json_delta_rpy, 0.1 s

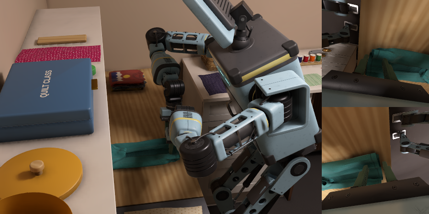R 340 -66 45, 6 25 -97, -100 -1 -7, 40. L 345 42 44, 7 -24 -97, 100 1 7, 40. Base. Camera 601 1244 990, -13 -85 -52, -99 16 -1

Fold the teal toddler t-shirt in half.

{"right": {"position": {"x": 0.4, "y": -0.3, "z": -4.4}}, "left": {"position": {"x": -0.4, "y": 0.1, "z": -3.9}}}
